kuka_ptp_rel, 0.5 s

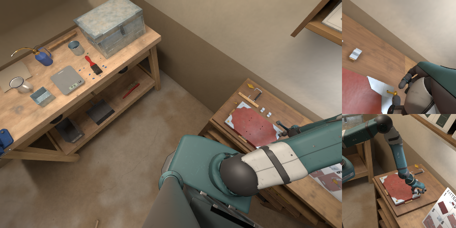R joints 44 57 110 -24 -2, 454 -361 69, -2 -2 -100, 74 -67 0, 10, tips 17 30 106, 18 65 107, 6 43 72. Torso joints 821. Camera -9 196 907, 33 15 -93, 41 -91 0

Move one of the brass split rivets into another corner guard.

PTP_REL {A1 0.02, A2 1.83, A3 -1.08, A4 -0.83, A5 -0.04}
GRIP(10.0)
SET_middle({middle_x 0.1, middle_y 0.0, middle_z 1.1})
